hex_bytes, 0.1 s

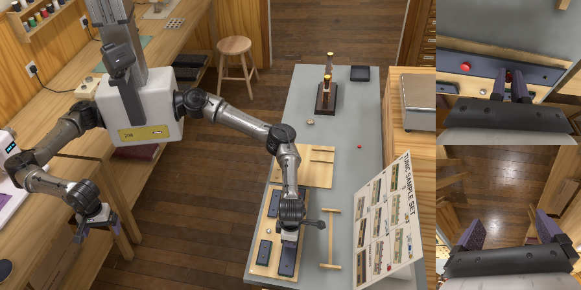R -504 1007 767, 0 100 0, -100 0 -1, 94. L 107 1192 797, 0 100 0, -26 0 -97, 15. Base. Camera 1243, -8 66 74, 99 12 0

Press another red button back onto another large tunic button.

80080080080080080000080B7FD828800800800E72800800800
